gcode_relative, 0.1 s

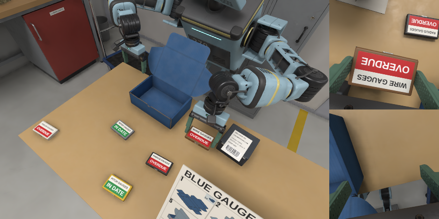R 503 -190 130, 0 -1 -100, 0 -100 1, 110. L 642 274 133, 35 3 -94, 8 -100 0, 95. Base. Camera 993 371 712, -50 -37 -79, -62 78 3

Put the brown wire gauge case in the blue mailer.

T2 G91 G1 X-9.7 Y-25.9 Z0.3 A-0.1 B0.1 C-0.6 S85.6
